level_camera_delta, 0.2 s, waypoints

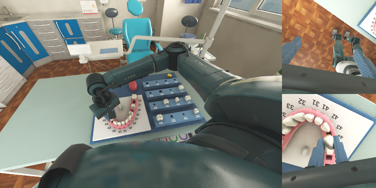R -145 443 252, 0 100 0, -68 0 -73, 20. L -444 66 47, 0 100 0, 86 0 50, 110. Base. Head -30 48. Camera 536, 0 74 67, 100 0 0

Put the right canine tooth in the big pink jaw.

R500509500500499500491 L500500500 B500500500 E501500
